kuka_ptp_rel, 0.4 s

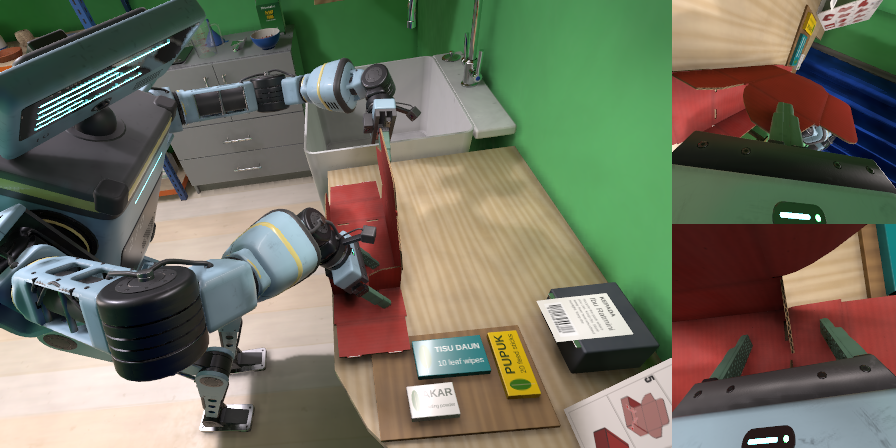R joints 139 32 -124 107 57 -54 83, 611 -158 821, 57 2 -82, 11 -99 6, 95. L joints 112 26 -70 54 134 -73 25, 663 75 959, -5 -91 -42, 12 -42 90, 0. Torso joints 328. Base. Camera 597 -631 1460, -7 72 -69, 99 -3 -14

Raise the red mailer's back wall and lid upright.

L: PTP_REL {A1 -0.08, A2 2.50, A3 -0.83, A4 5.34, A5 1.63, A6 -0.45, A7 8.24}
L: GRIP(0.4)
